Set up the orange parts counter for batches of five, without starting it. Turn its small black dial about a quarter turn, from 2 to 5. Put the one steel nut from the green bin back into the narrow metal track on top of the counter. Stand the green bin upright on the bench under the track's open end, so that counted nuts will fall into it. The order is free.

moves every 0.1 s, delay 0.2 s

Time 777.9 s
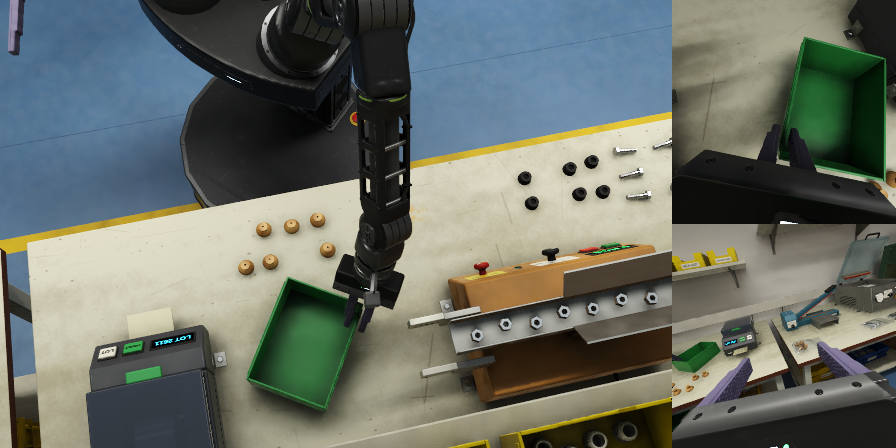C570 R352764421499528404400496500110e405687519 L518821314486591460406500534008e520700401

hold
hold
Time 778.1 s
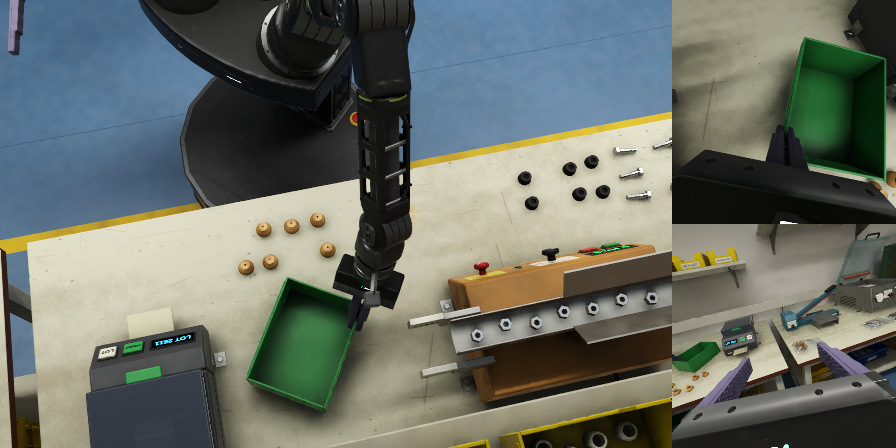C570 R352764421499528404400496500110e405687519 L518821314486591460406500534004e520700401

hold
L501488500
L504478501500499500500
L516479503499493500500
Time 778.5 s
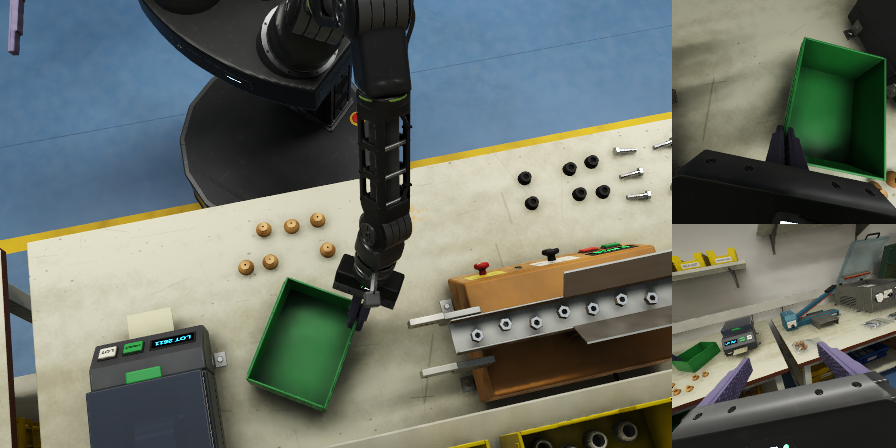C570 R352764421499528404400496500110e405687519 L518820314486591461406500534004e520699402

L531486506499487501500
L537492508499484501500
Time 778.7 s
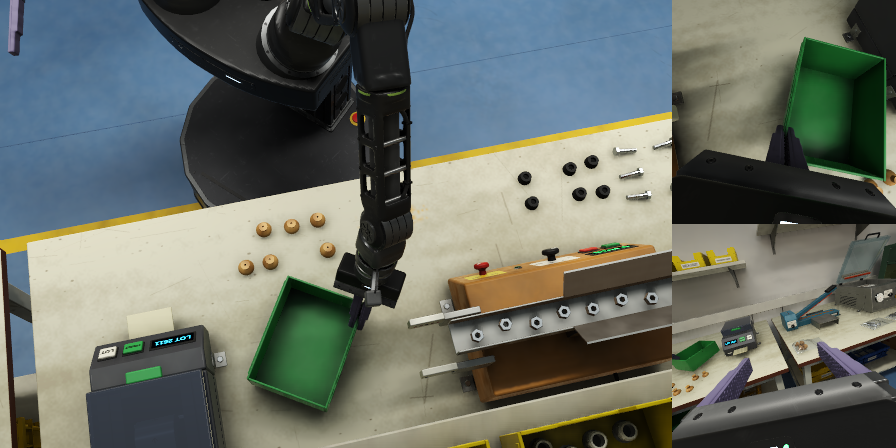C570 R352764421499528404400496500110e405687519 L522815315489591460404501529004e520697405

L539496508500483501500
L538498507500484501500
